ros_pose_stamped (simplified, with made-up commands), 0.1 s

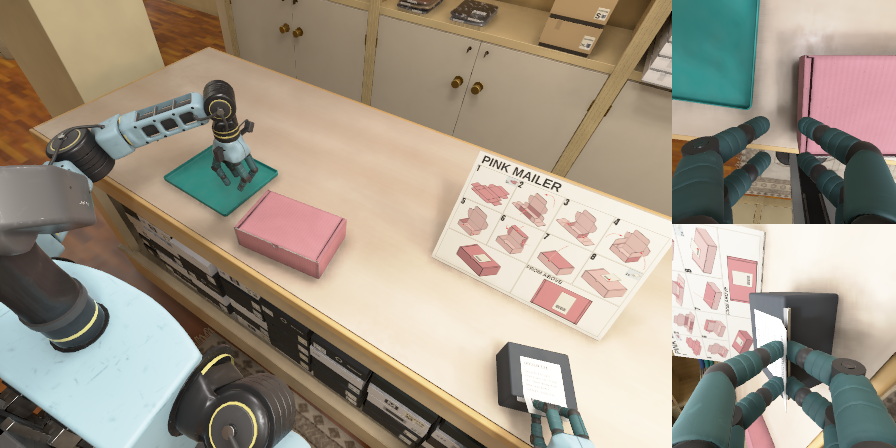R 347 -656 986, 84 19 -50, -49 -11 -87, 0, tips 19 -6 130, 19 5 130, -19 5 130, -19 -6 130. L 531 150 1065, 0 0 -100, 0 -100 0, 23, tips 18 20 131, 19 -20 131, -19 -20 131, -19 21 131. Base. Camera 8 -379 1701, 60 28 -75, 45 -89 2
right_pose: {position: {x: 0.3468, y: -0.6557, z: 0.9861}, orientation: {x: -0.677, y: 0.540, z: -0.312, w: 0.391}}
right_gripper: {position: 0.0000}
right_thumb: {thumb_x: 0.0189, thumb_y: -0.0061, thumb_z: 0.1302}
right_index: {index_x: 0.0186, index_y: 0.0054, index_z: 0.1298}
right_middle: {middle_x: -0.0186, middle_y: 0.0053, middle_z: 0.1300}
right_ring: {ring_x: -0.0186, ring_y: -0.0062, ring_z: 0.1304}
left_pose: {position: {x: 0.5313, y: 0.1501, z: 1.0649}, orientation: {x: -1.000, y: 0.001, z: 0.002, w: 0.002}}
left_gripper: {position: 0.0234}
left_thumb: {thumb_x: 0.0182, thumb_y: 0.0195, thumb_z: 0.1313}
left_index: {index_x: 0.0186, index_y: -0.0201, index_z: 0.1310}
left_middle: {middle_x: -0.0186, middle_y: -0.0201, middle_z: 0.1312}
left_ring: {ring_x: -0.0186, ring_y: 0.0205, ring_z: 0.1312}
base: {forward: 0.0000, left: 0.0000, turn_left: 0.000}

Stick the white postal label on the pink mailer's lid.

right_pose: {position: {x: 0.3451, y: -0.6560, z: 1.0051}, orientation: {x: -0.677, y: 0.540, z: -0.311, w: 0.390}}
right_thumb: {thumb_x: 0.0189, thumb_y: 0.0048, thumb_z: 0.1250}
right_index: {index_x: 0.0186, index_y: -0.0097, index_z: 0.1214}
right_middle: {middle_x: -0.0186, middle_y: -0.0107, middle_z: 0.1212}
right_ring: {ring_x: -0.0186, ring_y: 0.0105, ring_z: 0.1212}
left_pose: {position: {x: 0.5308, y: 0.1499, z: 1.0653}, orientation: {x: -1.000, y: 0.001, z: 0.002, w: 0.002}}
left_gripper: {position: 0.0240}
left_thumb: {thumb_x: 0.0182, thumb_y: 0.0197, thumb_z: 0.1313}
left_index: {index_x: 0.0186, index_y: -0.0205, index_z: 0.1311}
left_middle: {middle_x: -0.0186, middle_y: -0.0200, middle_z: 0.1313}
left_ring: {ring_x: -0.0186, ring_y: 0.0204, ring_z: 0.1313}
